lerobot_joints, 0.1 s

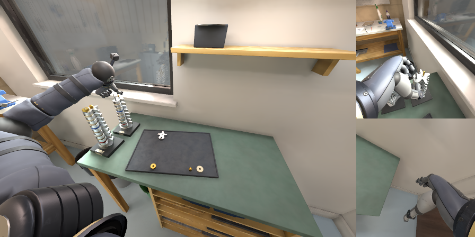R joints -13 121 20 110 100 -52 36, 515 -359 279, 0 0 -100, 100 0 0, 96, tips 15 -12 123, 21 106 124, 4 106 125, -13 107 122, -28 104 102. L joints 126 90 -107 102 -134 95 -62, 471 643 281, 54 14 -83, 25 -97 0, 25, tips 16 -19 107, 16 -75 108, 7 -43 74, -10 -40 66, -22 -39 60. Torso joints 647. Base. Head 30 36. Camera 125 44 554, 70 41 -59, 51 -86 0
{"right_j1.pos": -13.1, "right_j2.pos": 121.4, "right_j3.pos": 20.2, "right_j4.pos": 110.1, "right_j5.pos": 99.6, "right_j6.pos": -52.1, "right_j7.pos": 35.9, "right_grip.pos": 100, "right_thumb_x.pos": 14.9, "right_thumb_y.pos": -12.0, "right_thumb_z.pos": 123.1, "right_index_x.pos": 21.1, "right_index_y.pos": 105.6, "right_index_z.pos": 124.2, "right_middle_x.pos": 3.9, "right_middle_y.pos": 106.3, "right_middle_z.pos": 125.3, "right_ring_x.pos": -12.5, "right_ring_y.pos": 106.7, "right_ring_z.pos": 121.6, "right_little_x.pos": -28.2, "right_little_y.pos": 104.4, "right_little_z.pos": 102.2, "left_j1.pos": 125.8, "left_j2.pos": 90.2, "left_j3.pos": -106.8, "left_j4.pos": 101.9, "left_j5.pos": -134.1, "left_j6.pos": 95.1, "left_j7.pos": -62.1, "left_grip.pos": 27, "left_thumb_x.pos": 15.9, "left_thumb_y.pos": -18.5, "left_thumb_z.pos": 106.8, "left_index_x.pos": 16.4, "left_index_y.pos": -74.9, "left_index_z.pos": 107.5, "left_middle_x.pos": 6.6, "left_middle_y.pos": -43.2, "left_middle_z.pos": 73.7, "left_ring_x.pos": -9.9, "left_ring_y.pos": -39.8, "left_ring_z.pos": 65.7, "left_little_x.pos": -21.5, "left_little_y.pos": -38.8, "left_little_z.pos": 59.6, "t1.pos": 647.3, "forward.pos": 0.0, "left.pos": 0.0, "turn_left.pos": 0.0, "pan.pos": 30.4, "tilt.pos": 36.3}

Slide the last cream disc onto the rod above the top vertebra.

{"right_j1.pos": -13.1, "right_j2.pos": 121.4, "right_j3.pos": 20.1, "right_j4.pos": 110.1, "right_j5.pos": 99.6, "right_j6.pos": -52.1, "right_j7.pos": 35.8, "right_grip.pos": 100, "right_thumb_x.pos": 14.9, "right_thumb_y.pos": -12.0, "right_thumb_z.pos": 123.1, "right_index_x.pos": 21.1, "right_index_y.pos": 105.6, "right_index_z.pos": 124.2, "right_middle_x.pos": 3.9, "right_middle_y.pos": 106.3, "right_middle_z.pos": 125.3, "right_ring_x.pos": -12.6, "right_ring_y.pos": 106.7, "right_ring_z.pos": 121.6, "right_little_x.pos": -28.2, "right_little_y.pos": 104.3, "right_little_z.pos": 102.2, "left_j1.pos": 126.2, "left_j2.pos": 89.9, "left_j3.pos": -104.0, "left_j4.pos": 107.2, "left_j5.pos": -130.6, "left_j6.pos": 96.4, "left_j7.pos": -65.7, "left_grip.pos": 23, "left_thumb_x.pos": 16.4, "left_thumb_y.pos": -21.4, "left_thumb_z.pos": 106.3, "left_index_x.pos": 16.9, "left_index_y.pos": -71.0, "left_index_z.pos": 107.1, "left_middle_x.pos": 6.6, "left_middle_y.pos": -43.3, "left_middle_z.pos": 73.5, "left_ring_x.pos": -9.9, "left_ring_y.pos": -40.3, "left_ring_z.pos": 64.9, "left_little_x.pos": -20.8, "left_little_y.pos": -38.8, "left_little_z.pos": 59.0, "t1.pos": 647.3, "forward.pos": 0.0, "left.pos": 0.0, "turn_left.pos": 0.0, "pan.pos": 30.3, "tilt.pos": 36.3}
